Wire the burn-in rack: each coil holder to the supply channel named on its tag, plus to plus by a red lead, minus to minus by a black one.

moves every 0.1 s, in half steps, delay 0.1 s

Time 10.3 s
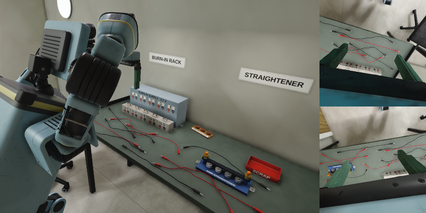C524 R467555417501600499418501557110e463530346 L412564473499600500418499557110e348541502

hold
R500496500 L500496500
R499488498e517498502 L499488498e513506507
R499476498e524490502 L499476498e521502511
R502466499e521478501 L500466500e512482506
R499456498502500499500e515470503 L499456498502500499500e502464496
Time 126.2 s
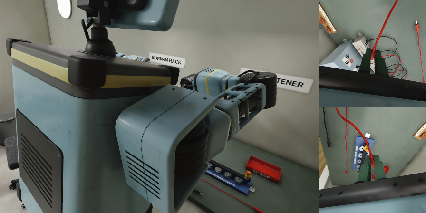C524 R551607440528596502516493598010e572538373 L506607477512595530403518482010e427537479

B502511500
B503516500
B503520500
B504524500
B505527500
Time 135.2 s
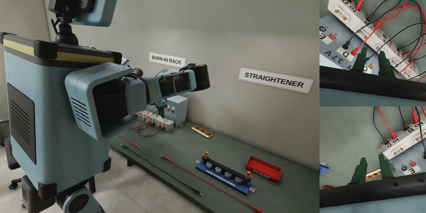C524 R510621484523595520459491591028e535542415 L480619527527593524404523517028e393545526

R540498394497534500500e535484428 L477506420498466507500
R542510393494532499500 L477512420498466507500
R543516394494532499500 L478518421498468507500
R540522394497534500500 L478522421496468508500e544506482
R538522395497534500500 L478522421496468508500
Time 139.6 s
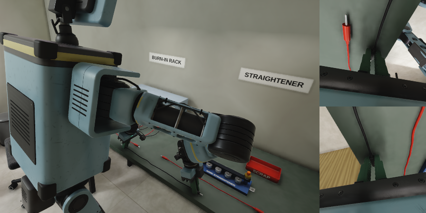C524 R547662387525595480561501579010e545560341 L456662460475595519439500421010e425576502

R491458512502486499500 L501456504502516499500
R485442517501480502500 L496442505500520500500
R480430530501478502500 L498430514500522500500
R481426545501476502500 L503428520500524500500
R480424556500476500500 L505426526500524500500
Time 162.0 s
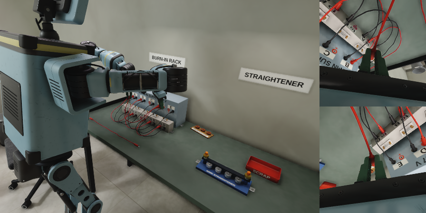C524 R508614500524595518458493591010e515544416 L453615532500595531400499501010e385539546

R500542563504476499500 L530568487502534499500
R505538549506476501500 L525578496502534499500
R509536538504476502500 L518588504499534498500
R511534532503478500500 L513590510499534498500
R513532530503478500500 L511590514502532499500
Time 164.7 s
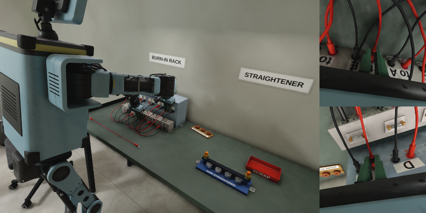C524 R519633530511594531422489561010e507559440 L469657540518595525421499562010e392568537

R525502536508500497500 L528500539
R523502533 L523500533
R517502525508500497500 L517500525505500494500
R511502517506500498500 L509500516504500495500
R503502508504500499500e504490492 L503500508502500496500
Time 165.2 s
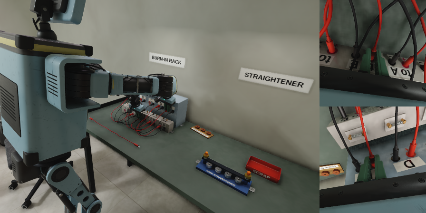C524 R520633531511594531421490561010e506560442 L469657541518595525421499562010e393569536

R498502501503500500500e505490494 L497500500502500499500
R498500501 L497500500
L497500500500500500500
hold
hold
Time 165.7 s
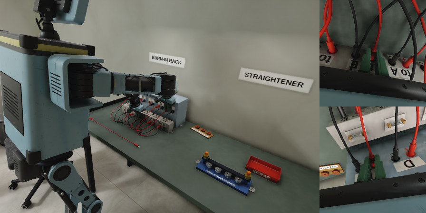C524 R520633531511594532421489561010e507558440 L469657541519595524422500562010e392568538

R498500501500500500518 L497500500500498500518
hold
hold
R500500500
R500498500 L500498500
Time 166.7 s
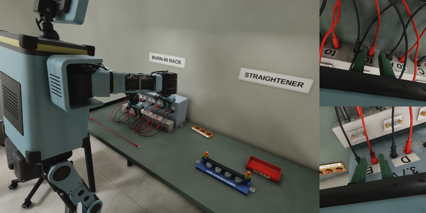C524 R519627528512594531423489563028e509555437 L467650539518595525420500559028e391564540

R506472462497528500500 L486418485498472501500
R506478458497532500500 L482418486498468501500
R500482454496534501500 L476420488500466500500e495442506
R486486453496536501500 L461432492500464500500
R471488452497536500500 L444448495500464500500
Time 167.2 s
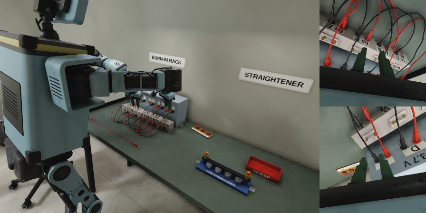C524 R520620516520595524444491582028e512549429 L462627535511595529406500534028e389549543

R456494448497536500500 L426466499498464501500
R446494448497536500500 L416474502500464500500
R443500448496536501500 L410486501501464502500
R442508446496536501500 L410498501500464503500
R442516446496536501500 L410512501498466501500
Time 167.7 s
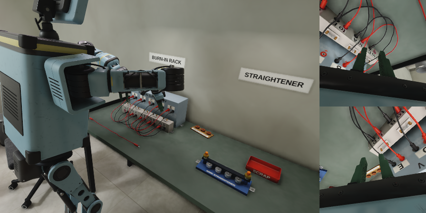C524 R506619502527595514475493597028e514546424 L440620535500595531400500500028e378540551

R442522446496536501500 L412520500500466500500
R440526448497536500500e499508508 L412524500500464500500
R439528446497536500500 L410526501500464500500
R440526448497536500500 L412528500498464501500
R440526448496536501500 L413528498498464501500e452510516
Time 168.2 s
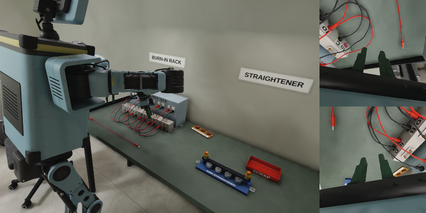C524 R489626487530595501509496599028e514549424 L415625535490595530406500467028e364541558

R440528448496536501500 L412528500500464500500
R440528448497536500500 L414528500500464500500
R445536451497536500500 L420538498500464503500
R454546460496536501500 L433548498501466502500
R466560468496534501500 L449558499500466500500
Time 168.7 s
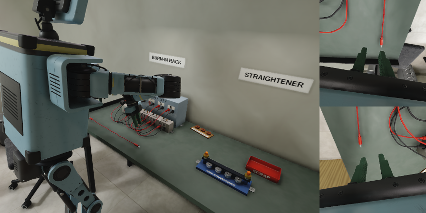C524 R474634473528595489542498591028e512557428 L392635534480595524422500437028e350546562

R476564478497530500500 L464562499500470500500
R483552485499524498500 L477552500500476500500
R491536492500516500500 L487536500500484500500
R496518498 L494518499
R499506498500502500500
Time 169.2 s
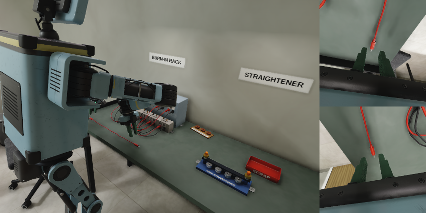C524 R468648468525595481562500579028e509568431 L385648534475595519438500421028e345556563

R500500500
hold
R500500500498500501492 L500502500500500500492
R503506498 L497508502
R506516495 L494516505
R513528490500498500500 L487526510
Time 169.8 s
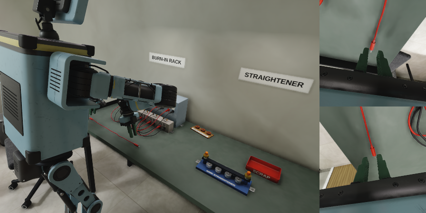C524 R469649467524595480562501579020e509568431 L384649534475595520438500421020e344557563

R516536488e502508489 L484534512e493512500
R513540487 L484538512e494514499
R511536492 L489536508
R508532494 L492532506
R503524498 L497524502e490524497
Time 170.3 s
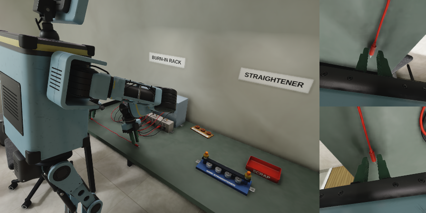C524 R472659465525595480561501579020e509572428 L381659537475595519438500421020e343561563

R500518500 L498518501e488526497
R500512500 L500512500e490518497
Le494510499
hold
hold
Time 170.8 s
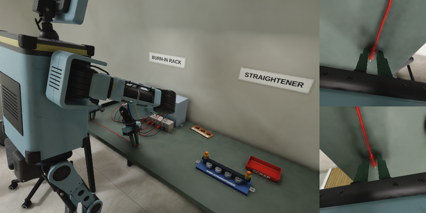C524 R472662464525595480561501579020e508574428 L380662537475595520438500421020e341566562

R500502500500500500480 L500504500499500498480
hold
L504504505
hold
hold
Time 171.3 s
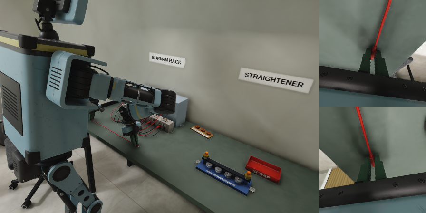C524 R472662464525595480561500579010e508574428 L380662537475595519438499421010e340566562

hold
R500490503500494500500 L502492503502504499500
R498476504501488502500 L502478503502510499500
R496456508503482500500 L504456502500518500500
R494438512503478500500 L506438501500524500500
R496426521503474500500 L510426503501528502500
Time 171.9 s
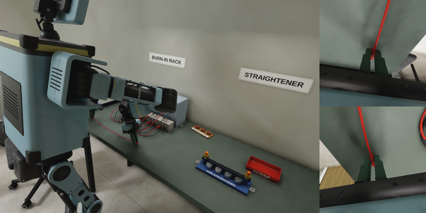C524 R472657465526595484554500584010e509571428 L381657537477595521432500426010e339563563

R497420532502470499500 L514420509501530502500e496442505
R498416544500470500500 L521416514500530500500e495436504
R498416554501470502500 L526416518500530500500
R500430566503470500500e495448529 L533430520498530501500
R504448578503470500500 L539450525500528500500
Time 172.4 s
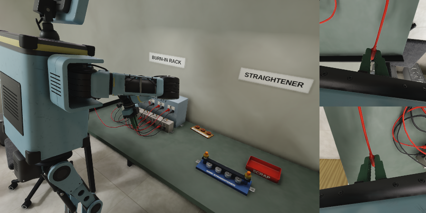C524 R471634476529596493529498596010e511557432 L386634540484595527414501448010e337547564

R508464592503470500500 L548466534500530500500
R508478602503470500500 L554478537501530502500
R506484604503470500500 L558482539500530500500
R506484604504470502500 L558484539500530500500
R507484605504470502500 L556484538502530499500
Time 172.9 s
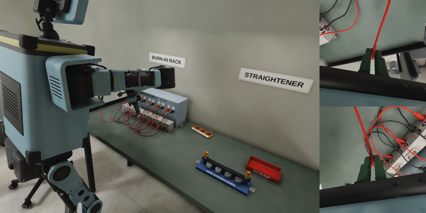C524 R473625501529596504501496600010e506551444 L399625549492595530403499475010e340541563

R506484606504470499500 L556484538502530499500
R506486604504470499500 L556486538502530499500
R508490600503470500500 L552494536500532500500e520492497
R508500587504470502500 L543518530500530500500e519504498
R506510574506470501500 L535542526500530500500
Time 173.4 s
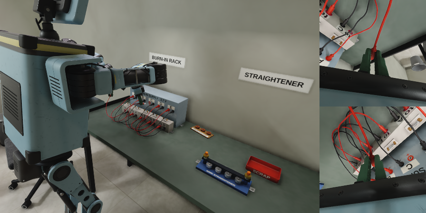C524 R474621530526596514473494596010e496550457 L414622560501595531400500504010e346538563

R507524555504470499500 L526570521500530500500
R507534545503470500500 L518590517502530499500
R508536537503470500500 L516594511502530499500
R508532534504470499500 L516588508500530500500
R509526528504470499500 L520574503500530500500
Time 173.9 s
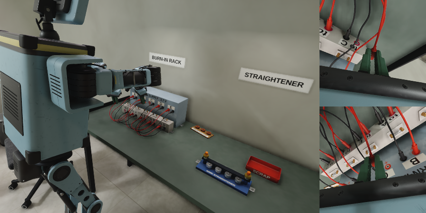C524 R476627545520595523446491584010e491555463 L421641565510595530405500532010e351549562

R508520524503472500500 L523556497500530497500
R510512520504472502500 L524540492499530498500
R509510516503474500500 L524530489500526500500
R508508511503480500500 L521520491500520500500
R504504509501488502500 L514512492500514500500e514502495
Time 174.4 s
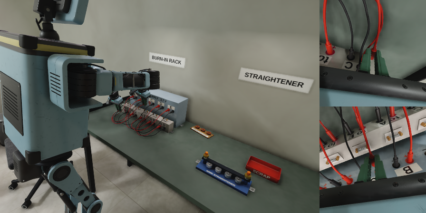C524 R479632552512594530426488566010e490560463 L427655564518595526418500557010e356558561

R502500503500494500500 L505504496e509496498
hold
hold
L501500502
hold
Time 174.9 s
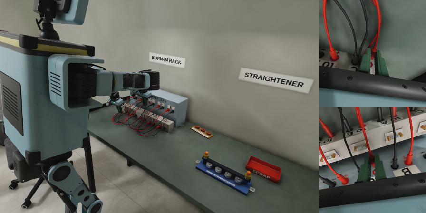C524 R479633553510594532422488561010e490560463 L429657563520595525421500562010e358558560

hold
R501500502 L500500500
R506500508 L505500506
R511502514499498498500 L513500513500500503500
R511502514 L514500515
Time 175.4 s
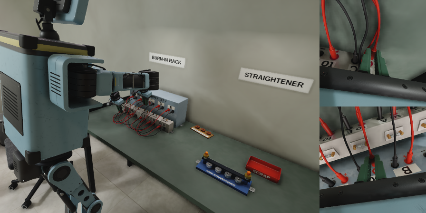C524 R480633554510594532422488561010e489560463 L430657564519595525421500562010e358558560

R510500513500500500500 L511500514
R511500514 L511500514
R513500517 L515498519502500499500
R521502527503500498500 L519500525503500498500
R524504532506500495500 L525500533506502495500
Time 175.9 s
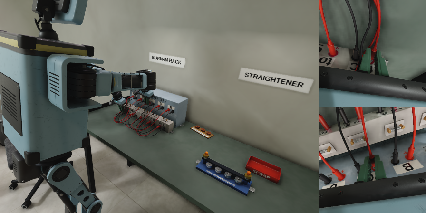C524 R483633557511595531422489561010e486562466 L433657567518595524421499562010e361559559

R525504533 L527500535
R530504540508498497500 L532500541507500492500
R530504540 L530500540
R524504535 L525500533
R517504525508500497500 L521500527505500496500
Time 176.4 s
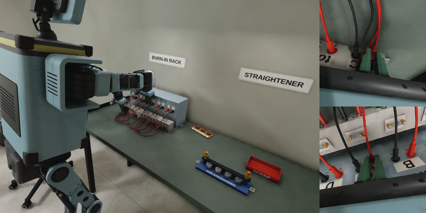C524 R484633559511595530421490561010e482563469 L434657569518595525421499562010e362560558

R511504517506500498500 L513500517
R503502508504500499500 L507500510502500496500
R497502500503500500500 L501500502500500497500
R497502500501500502500 L501500502
R497502500 L501500502
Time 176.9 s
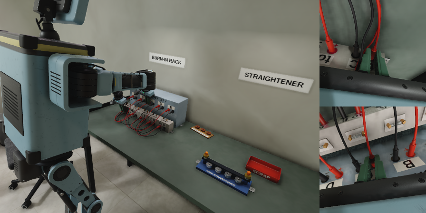C524 R484633559511594531422489561010e485562467 L434657569518595524422499562010e362559559

hold
hold
R497502500500500500518 L501500502500500500518
hold
hold
hold
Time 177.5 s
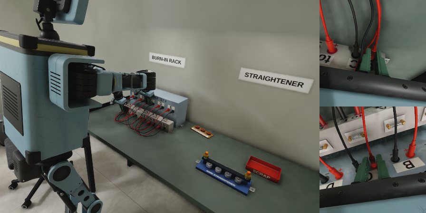C524 R484633558511594532422489561026e485562467 L434657569518595524422499562010e361560559

hold
hold
hold
hold
R500492497 L499492498
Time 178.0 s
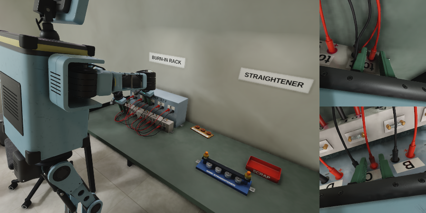C524 R484633558511594532422489561028e485562467 L434657569518595525422499562028e361560559

R498482494 L496480495
R499468486 L493458490
R498460474 L489436486
R502456463 L487414483
R504464456 L485402481500500500500e470432507
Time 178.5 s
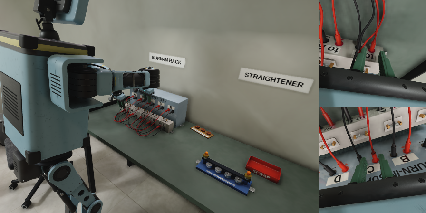C524 R483626554511594532422489561028e489558464 L432646567518595525422499562028e358554560

R505466451 L482394483e466428505
R498460448 L479392486e462432504
R489452446498500501532e536460458 L473396488498500501532e456438501
R478442441 L464402492
R469444436 L455418494
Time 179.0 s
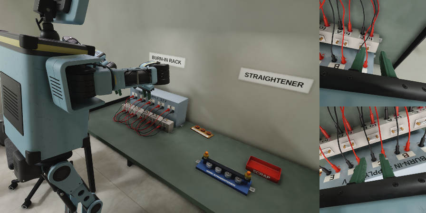C524 R482614540511594532422488561038e500549452 L426617563519595525422499562040e348535562

R460460425 L448444494
R455476418 L442468496
R454490414499500498500 L440488493
R460498425 L448498494
R469502446 L462500496
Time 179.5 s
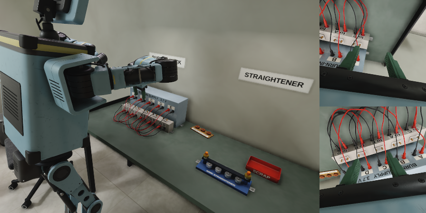C524 R471606518511594532422489561060e508541439 L411606561519595524422499562060e330529561

R483502468 L477502500
R493502488
L500500500
hold
hold
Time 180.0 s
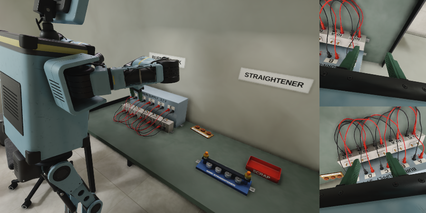C524 R468606512511594531422489561060e509541436 L407606561518595524421499562060e325529561

R500500500
hold
L500500500
hold
hold
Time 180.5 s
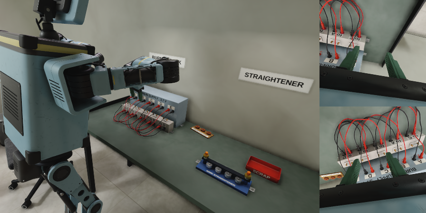C524 R468606512511594531422489561060e509541436 L407606561518595524421499562060e325529561

hold
hold
hold
hold
hold
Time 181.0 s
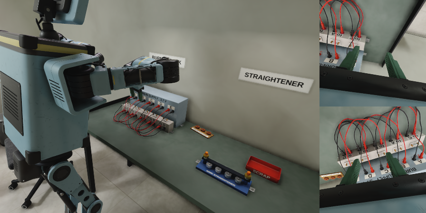C524 R468606512511594531422489561060e509541436 L407606561518595524421499562060e325529561

done
